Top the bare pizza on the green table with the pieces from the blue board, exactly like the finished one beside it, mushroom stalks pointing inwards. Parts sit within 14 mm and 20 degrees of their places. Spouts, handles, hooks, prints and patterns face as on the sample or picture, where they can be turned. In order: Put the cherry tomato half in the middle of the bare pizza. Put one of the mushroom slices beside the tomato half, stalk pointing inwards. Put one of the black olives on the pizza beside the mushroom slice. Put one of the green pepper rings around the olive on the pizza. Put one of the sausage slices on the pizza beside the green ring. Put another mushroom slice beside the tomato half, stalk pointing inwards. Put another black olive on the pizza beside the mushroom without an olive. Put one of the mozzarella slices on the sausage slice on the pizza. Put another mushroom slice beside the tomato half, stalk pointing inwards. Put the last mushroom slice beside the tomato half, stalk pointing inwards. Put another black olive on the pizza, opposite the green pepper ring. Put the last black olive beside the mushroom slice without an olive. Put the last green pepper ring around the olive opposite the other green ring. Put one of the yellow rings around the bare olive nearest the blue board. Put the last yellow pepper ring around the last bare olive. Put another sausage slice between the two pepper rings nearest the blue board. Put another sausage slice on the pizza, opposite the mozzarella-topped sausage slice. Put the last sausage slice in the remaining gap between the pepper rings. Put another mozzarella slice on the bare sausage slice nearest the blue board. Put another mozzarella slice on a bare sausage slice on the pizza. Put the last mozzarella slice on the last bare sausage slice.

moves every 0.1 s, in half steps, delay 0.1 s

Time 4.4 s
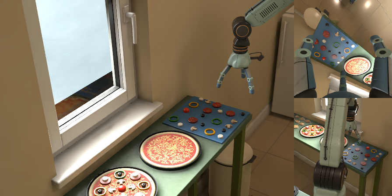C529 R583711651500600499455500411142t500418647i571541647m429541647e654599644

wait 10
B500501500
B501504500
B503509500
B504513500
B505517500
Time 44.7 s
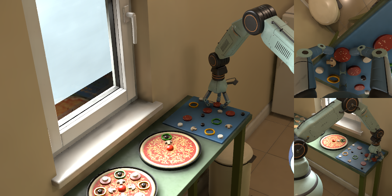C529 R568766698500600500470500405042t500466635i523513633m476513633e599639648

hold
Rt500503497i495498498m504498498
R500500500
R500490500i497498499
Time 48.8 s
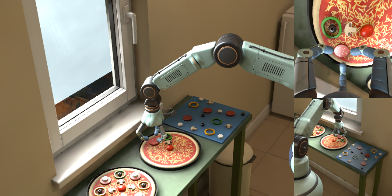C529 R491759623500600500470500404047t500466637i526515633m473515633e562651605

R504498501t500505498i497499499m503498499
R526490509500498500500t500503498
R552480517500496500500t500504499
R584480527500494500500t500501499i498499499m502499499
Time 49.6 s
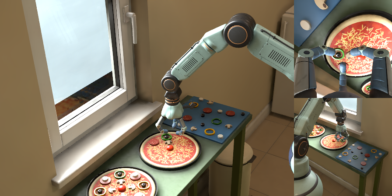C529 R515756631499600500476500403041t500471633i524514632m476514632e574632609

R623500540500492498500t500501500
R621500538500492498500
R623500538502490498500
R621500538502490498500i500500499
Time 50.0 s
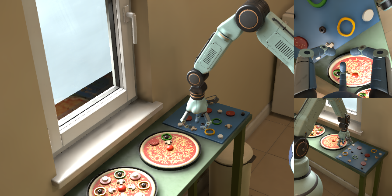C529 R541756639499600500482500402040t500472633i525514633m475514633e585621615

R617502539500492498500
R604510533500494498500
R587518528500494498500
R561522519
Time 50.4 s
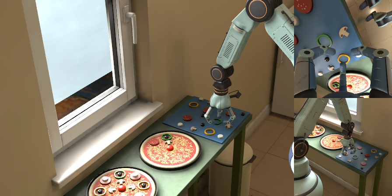C529 R566756647499600500488500401040t500472633i524514632m475514633e595616621

R537520511
R517512505
hold
hold
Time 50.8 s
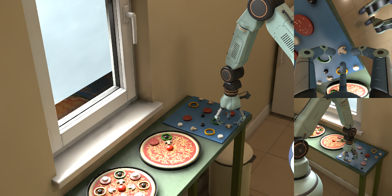C529 R575760650500600500490500401040t500472633i525514632m475514633e597617626

hold
R501518504t500505500i496498500m505497499
R501532506
R501528504t500505500m505497500
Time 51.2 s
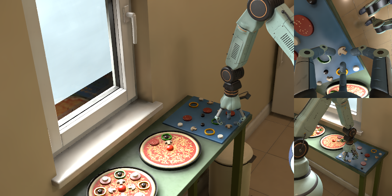C529 R575762650500600500490500401039t500472633i524514632m476514633e597618626

R498516502t500503500i496498500m504498500
Rt500503500i496498500m504498500
R500502500t500503500i496498500m504497500
Rt500503500i496497500m504497500
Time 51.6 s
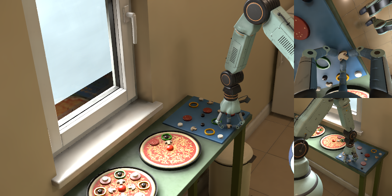C529 R575766651500600500490500401027t500478633i519511632m482511633e595621629

Rt500504500i496497500m504498500
Rt500504500i496497500m505498500
Rt500499500i501500500m505498500
Rt500501499i497499498m502498498
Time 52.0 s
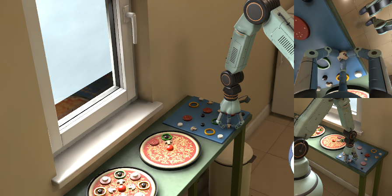C529 R575766651500600500490500401020t500481633i516509633m486508633e595621629

Rt500503497i495497496m504497496
R500498500t500502498i497499498m500498497
R500488500t500503499i498499500m501498499
R498476498
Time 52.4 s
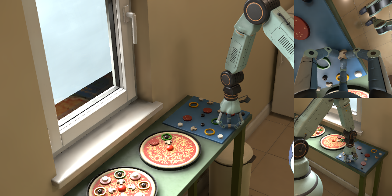C529 R575766651500600500490500401016t500481632i513508631m488508632e595621628

R484466489500510500500i500498500
R463462478500522500500t500503499i499498499m502498499
R433466460500540500500i499497499m502497499
R410474446500554500500
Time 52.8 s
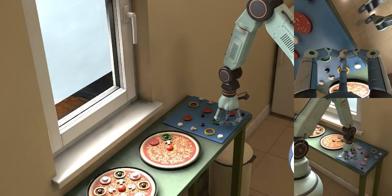C529 R572759649500600500482500402016t500482633i513508632m488507632e596616624

R401486439500560500500i498497499
R399496438500562500500t500504497i498497498m502497498
R401502439498562500500i497497498
R401500439498562502500
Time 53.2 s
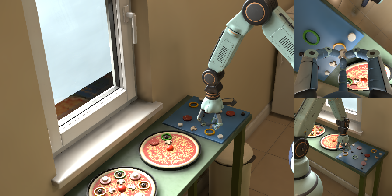C529 R551755636501600501443501418015t500482633i513508632m488507632e588617614

R401500439498562502500
R401500439498562502500t500504498i498497498
R410502444498558502500
R419504450500552502500
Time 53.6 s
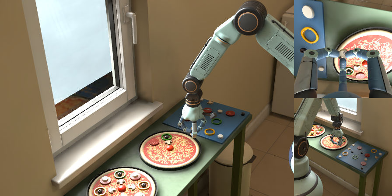C529 R530756623501600500412501452015t500482633i513508632m488507632e579623606

R443512466500536500500
R466522480498522500500
R486532490498510502500m501497499
R497534496i499497499m501498499
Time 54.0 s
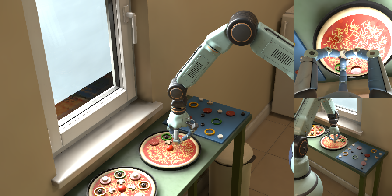C529 R517758615501600500402501478015t500482633i513508632m488507632e572630602

R500528500t500503498
R500518502
R500508502t500504498
hold
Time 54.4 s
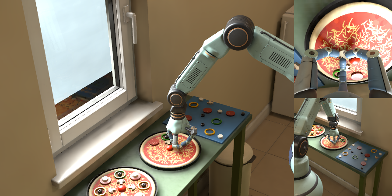C529 R517764615500600500402500479015t500482633i513508632m488507632e570634602

Ri499497498
R500502500i498496498m502497499
Rt500503499i498497499m501498499
R500498500t500501500i499499500m500499500
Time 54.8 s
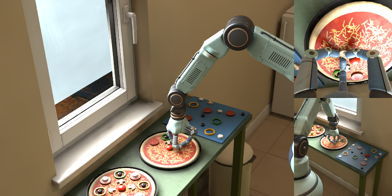C529 R517764615500600500402500479015t500482632i513508632m488507632e570634602

R500492500t500499500i501501500m499501500
R500476500t500496500i503502500m497502500
R502462502t500494500i505503500m495503500
R508462509i507504500m492505500
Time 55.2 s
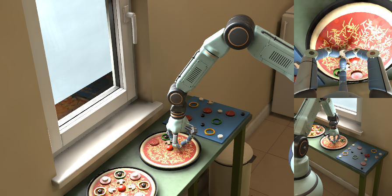C529 R516762615500600500402500479017t500481633i513508632m487507632e571632602

R516472521500502500500i506503500
R530484543
R545490565500504500500
R560498582
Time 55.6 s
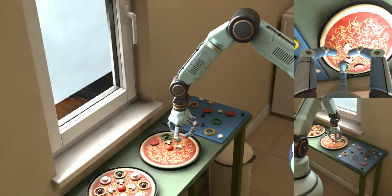C529 R520755619500600500402500480031t500476633i520512632m480512632e575627604

R568502593500504498500
R571504597500504498500
R569504595502504500500
R563510584502504500500
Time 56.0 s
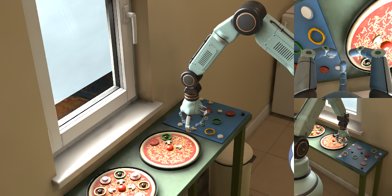C529 R534756639500600499401500483032t500476633i521512632m479512633e582624614

R552518570
R536520548500502498500
R522518528
R508512513502502500500
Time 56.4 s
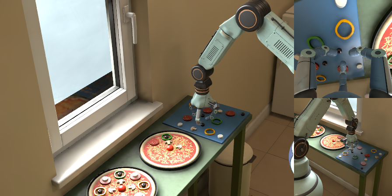C529 R545759654500600499401500485032t500476633i521512632m479512633e586626623

hold
R500500500
hold
R500502500t500506500i496498500m504497500
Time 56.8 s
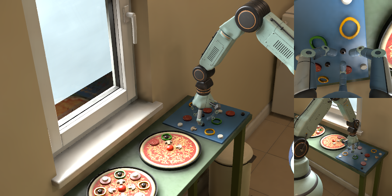C529 R546760655500600500401500486032t500476633i521512632m479512633e586627624

R502516500
R504530501i496498500m504498500
R502528502t500504500i496497500m504498500
R500516500t500503500i496497500m504498500
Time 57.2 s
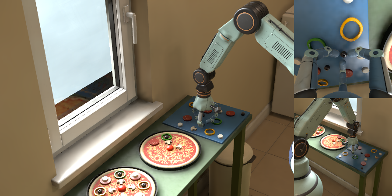C529 R547764656500600500401500486023t500481633i517510632m483510633e585629625

Rt500503500i496497500m504498500
Rt500504500i496498500m504498500
R500502500t500504500i496498500m504497500
Rt500505500i500501500m500500499
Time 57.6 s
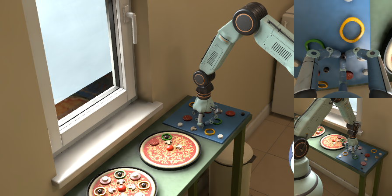C529 R547765655500600500401500486014t500486633i513507633m487508633e584630626

Rt500500499i499500499m501499499
Rt500501498i496498497m504498497
Rt500502498i494496497m506497497
Ri495497497
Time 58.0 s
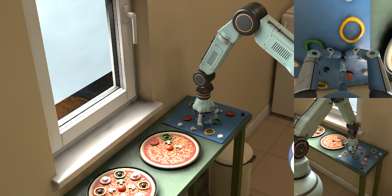C529 R547766656500600500401500486012t500487632i513507632m487507632e584630626

R502498500
R502488500
R498476498
R491464483t500502498
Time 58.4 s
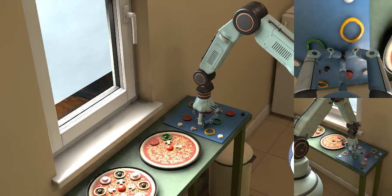C529 R547764655500600500401500486012t500487632i513507632m488507633e585629626

R481460463
R469466431
R456478407
R450488397
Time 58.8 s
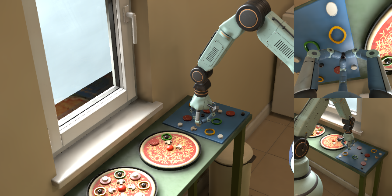C529 R542756645500600500401500486012t500487632i513506632m488507633e585624619

R452496395
R455502403
R460504416
R470512440
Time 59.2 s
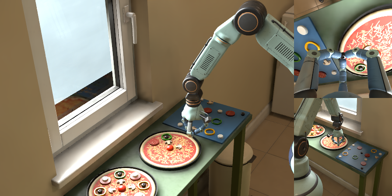C529 R532756623501600501401501486012t500487632i513506632m488507633e580622607

R483522465
R493532485
R497534496
R500528500
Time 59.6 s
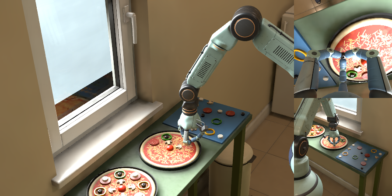C529 R529761616501600501401501486012t500487632i513506632m488507633e576626603

R500518500
hold
hold
hold
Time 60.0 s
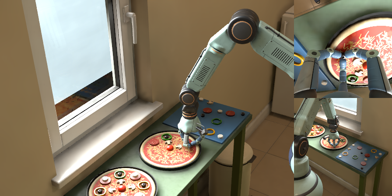C529 R528764616500600500401500486012t500487632i513506632m488507632e574629604

R500498500t500502499i496499498m504498498
R500494500t500501500i499500500m501499500
R500480500t500499500i501501500m499501500
R500470500t500497500i503502500m497502500
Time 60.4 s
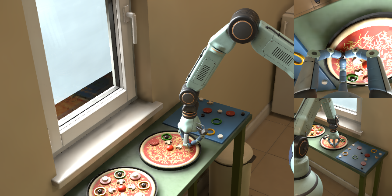C529 R528763616500600500401500486012t500486632i513507632m487507633e574628604

R500478500t500496500i503502500
R500492500m497502500
Rt500498500
hold
R501498506t500494500i504503500m495503500
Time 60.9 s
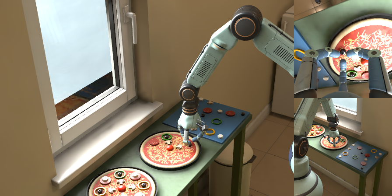C529 R528760616500600500401500486020t500482632i516509633m484509633e576625603

R507488525500498500500t500491501i507505500m493504500
R512480553t500492500
R520482584500496500500
R524488607500494500500i502501500
